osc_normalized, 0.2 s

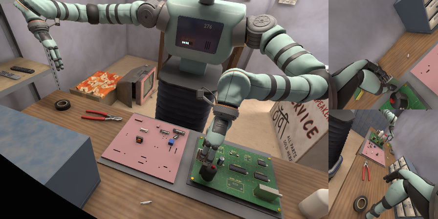R 400 -500 201, -1 0 -100, 50 86 0, 81, tips 13 -10 103, 18 89 104, 3 90 105. L 561 143 145, 1 0 -100, -100 0 -1, 9, tips 13 -27 105, 20 -49 106, 5 -49 105. Camera 888 86 525, -76 -18 -62, -32 94 11

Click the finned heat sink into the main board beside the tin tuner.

[-0.002, 0.001, 0.001, 0.000, 0.000, 0.000, -1.00, 0.000, 0.000, 0.000, 0.000, 0.000, 0.000, 0.000, 0.000, 0.000, -0.037, 0.344, 0.002, 0.000, 0.000, 0.000, 1.00, 0.000, 0.000, 0.000, 0.000, 0.000, 0.000, 0.000, 0.000, 0.000]
